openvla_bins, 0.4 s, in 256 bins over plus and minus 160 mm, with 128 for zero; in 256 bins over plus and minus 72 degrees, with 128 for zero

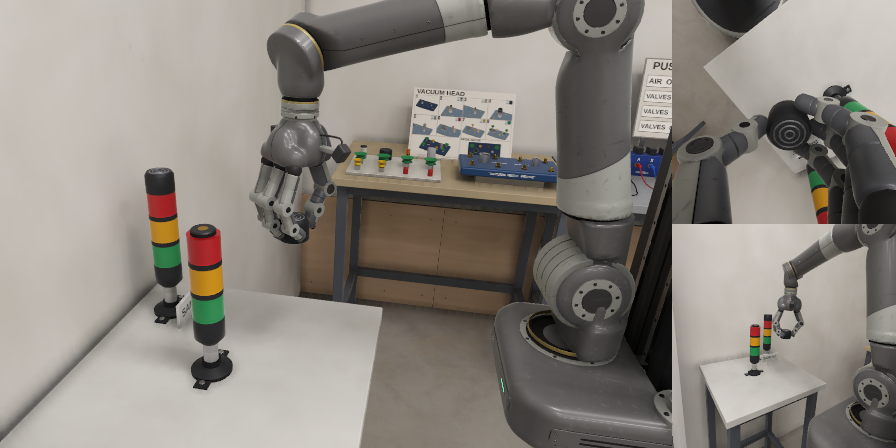R -66 -5 893, -6 92 38, -70 23 -67, 45, tips 0 -30 175, 30 21 177, 0 39 178, -30 22 177. Base. Camera 591, 4 -92 -39

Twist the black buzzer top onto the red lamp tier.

79 96 79 128 109 121 51 128 128 128 128 128 128 128 128 128 128 128 128 128 128 128
